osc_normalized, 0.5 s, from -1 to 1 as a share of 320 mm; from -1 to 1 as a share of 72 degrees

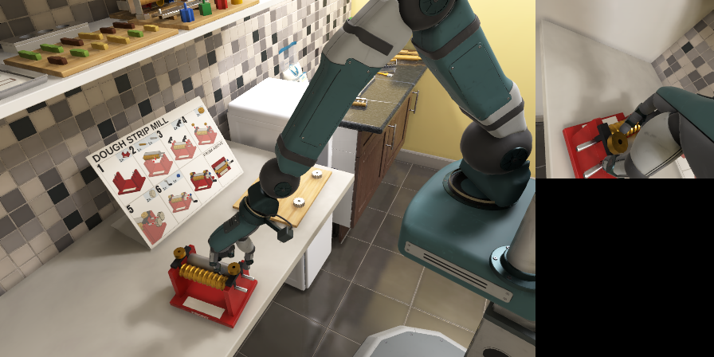R 381 419 990, 2 -1 -100, 61 79 1, 23, tips 15 20 124, 15 73 126, 7 44 68. Base. Camera -51 699 1585, 59 -55 -59, -72 -69 -8

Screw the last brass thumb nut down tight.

[0.032, -0.077, 0.006, 0.003, 0.007, -0.041, 0.51, 0.000, 0.000, 0.000, 0.000, 0.000, 0.000, 0.000, -0.004, 0.018, 0.000, 0.000, 0.000]
